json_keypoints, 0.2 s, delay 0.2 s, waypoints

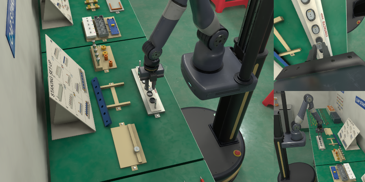R 368 57 871, 1 0 -100, -100 0 -1, 20. Base. Camera 698 1082 1925, -18 -68 -71, -97 25 0
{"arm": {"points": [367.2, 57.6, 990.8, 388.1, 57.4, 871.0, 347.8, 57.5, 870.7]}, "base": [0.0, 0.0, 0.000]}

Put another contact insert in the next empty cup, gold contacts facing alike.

{"arm": {"points": [365.6, 54.4, 980.6, 377.6, 54.7, 860.7, 357.3, 54.7, 860.4]}, "base": [0.5, -0.6, 0.001]}
